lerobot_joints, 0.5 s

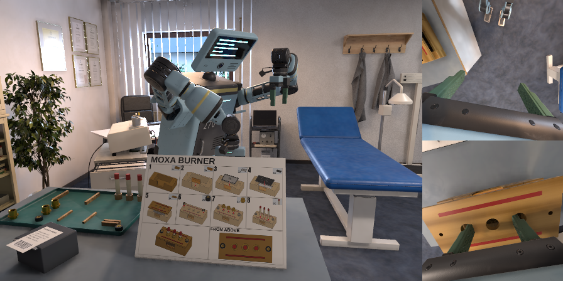R joints -28 135 21 112 -69 51 99, 433 -343 118, 0 0 -100, -85 -52 0, 74. L joints 121 18 -69 91 105 -115 80, 428 60 374, 0 0 -100, 0 100 0, 110. Torso joints 477. Base. Camera 1073 -1267 512, -61 77 -21, 79 62 -1
{"right_j1.pos": -28.0, "right_j2.pos": 134.8, "right_j3.pos": 21.4, "right_j4.pos": 112.0, "right_j5.pos": -68.8, "right_j6.pos": 51.3, "right_j7.pos": 99.2, "right_grip.pos": 67, "left_j1.pos": 120.7, "left_j2.pos": 17.7, "left_j3.pos": -68.6, "left_j4.pos": 91.3, "left_j5.pos": 105.3, "left_j6.pos": -114.6, "left_j7.pos": 79.5, "left_grip.pos": 100, "t1.pos": 476.9, "forward.pos": 0.0, "left.pos": 0.0, "turn_left.pos": 0.0}

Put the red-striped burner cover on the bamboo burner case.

{"right_j1.pos": -29.0, "right_j2.pos": 135.2, "right_j3.pos": 21.1, "right_j4.pos": 111.9, "right_j5.pos": -69.4, "right_j6.pos": 50.2, "right_j7.pos": 99.5, "right_grip.pos": 58, "left_j1.pos": 120.7, "left_j2.pos": 17.7, "left_j3.pos": -68.6, "left_j4.pos": 91.3, "left_j5.pos": 105.3, "left_j6.pos": -114.6, "left_j7.pos": 79.5, "left_grip.pos": 100, "t1.pos": 476.9, "forward.pos": 0.1, "left.pos": 0.0, "turn_left.pos": 0.0}
